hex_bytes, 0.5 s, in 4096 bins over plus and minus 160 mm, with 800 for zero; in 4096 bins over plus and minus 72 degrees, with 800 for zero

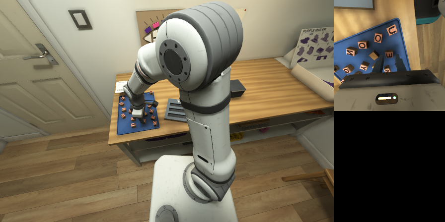R -141 568 366, 0 100 0, -5 0 -100, 32. Camera 620, 0 80 59, 100 0 0

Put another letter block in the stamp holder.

8008018E3800800800B5B
